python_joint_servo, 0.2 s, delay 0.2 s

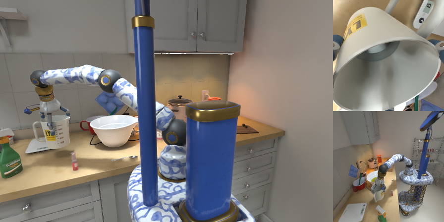R joints -48 49 16 47 -31 78 68, 497 476 204, 34 -4 -94, 93 -11 35, 112, tips 0 -72 147, 52 30 147, -52 31 147. Torso joints 581. Base. Camera -542 294 497, 89 -38 -25, -39 -92 -1
arm.servo_j([-0.832, 0.847, 0.279, 0.816, -0.538, 1.365, 1.195])
arm.gripper.move(0.112)
arm.move_thumb(0.000, -0.072, 0.147)
arm.move_index(0.052, 0.030, 0.147)
arm.move_middle(-0.052, 0.031, 0.147)
torso.move(0.581)
base.move(0.000, 0.000, 0.000)

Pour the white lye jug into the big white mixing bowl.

arm.servo_j([-0.779, 0.755, 0.283, 0.764, -0.507, 1.481, 1.091])
arm.gripper.move(0.097)
arm.move_thumb(0.000, -0.044, 0.148)
arm.move_index(0.020, 0.012, 0.142)
arm.move_middle(-0.021, 0.012, 0.143)
